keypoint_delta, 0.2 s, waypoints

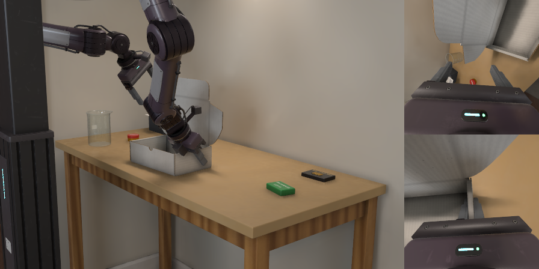R -1 420 1571, 48 76 44, 68 0 -74, 9. L -181 227 1756, 44 80 40, -51 59 -62, 91. Base. Camera 450, 0 21 98, 100 0 0

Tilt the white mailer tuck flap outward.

R500504499503497498498497505 L544484503474503495499518485 B500500500
